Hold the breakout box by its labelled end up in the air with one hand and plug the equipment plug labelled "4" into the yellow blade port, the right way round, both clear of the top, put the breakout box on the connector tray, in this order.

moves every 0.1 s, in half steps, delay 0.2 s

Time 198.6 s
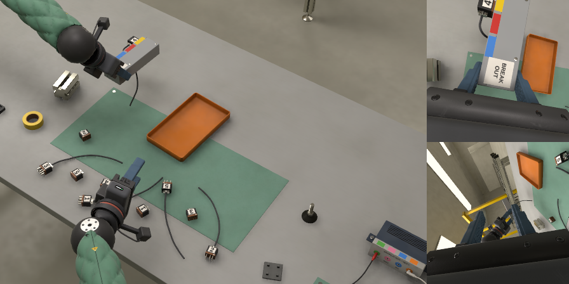C549 R467798489534513593479598494050e472767316 L446812582535582546580499440056e325732624

R501498498 L530516485
L532504476
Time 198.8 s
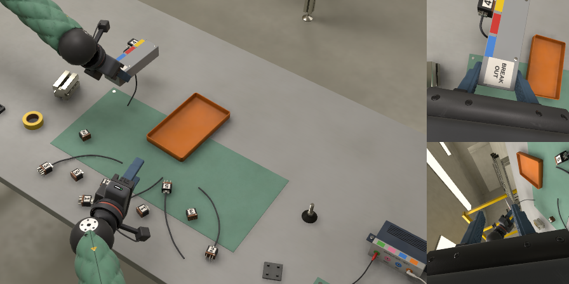C549 R466798489534513593479598494050e472767317 L446818586536582545580499440056e325733624

L528502475
R495496496 L524500480e528704510
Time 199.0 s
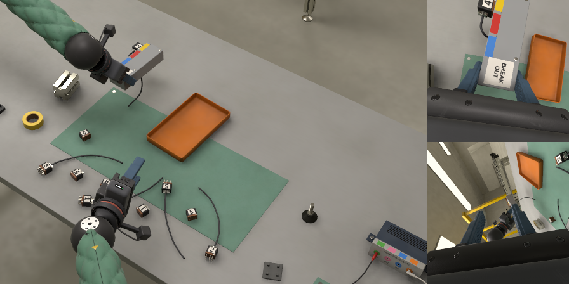C549 R467798490534513593479598494050e472767317 L450821585535582545580499440056e329742627

L522498483e532706496
L525498482e540678488
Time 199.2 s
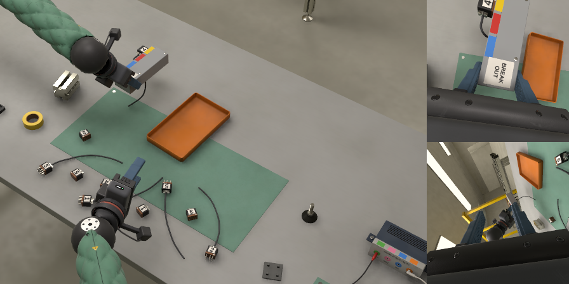C549 R467798489534513593479598494050e472767316 L453821582535582545580499440056e332757629

R498496499 L524498480
L525498476
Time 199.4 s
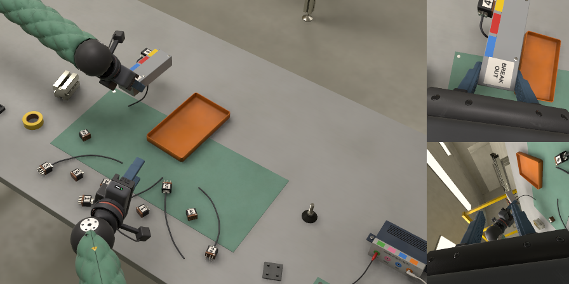C549 R466798489534513593479598494050e472767317 L456822581535582545580499440056e334775629

L537504468
L555514458
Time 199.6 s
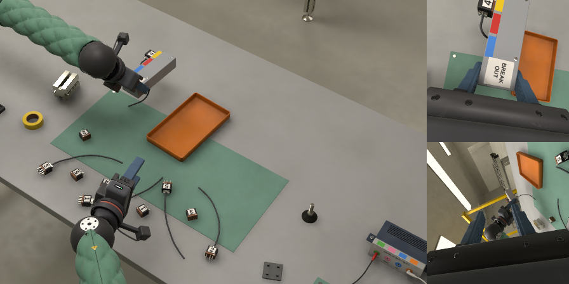C549 R466798489534513593479598494050e472767317 L459822579535582545580499440056e338789628

L563526453e595604460
L561534452e586580460
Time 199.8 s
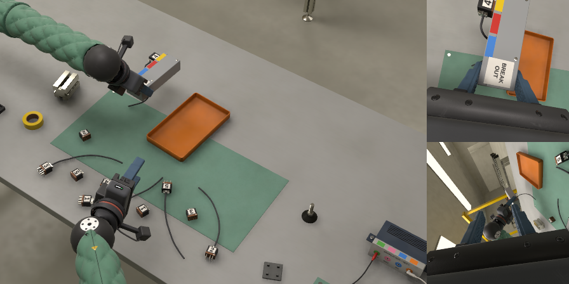C549 R466798489534513593479598494050e472767317 L461822577535582545580499440056e344799625

L556542454e575572460
L551546456e565572458
